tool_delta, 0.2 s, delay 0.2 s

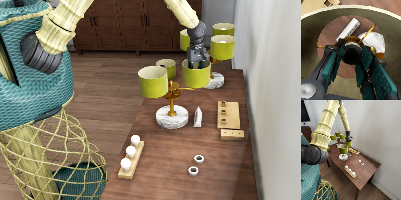R 179 658 1241, 1 100 0, -97 0 -23, 30. Base. Camera 937, -4 53 84, 100 7 0

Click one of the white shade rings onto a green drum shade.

R500500502500500500497 B500500500
